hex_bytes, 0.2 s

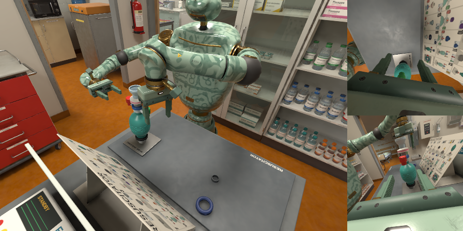R -275 417 701, 77 0 -64, -64 0 -77, 60. L -48 370 476, 0 100 0, -85 0 -52, 70. Base. Camera 625, 1 61 79, 100 -2 0

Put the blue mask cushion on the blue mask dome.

80080080080080080073A9E27B696C8008008005C3800800800
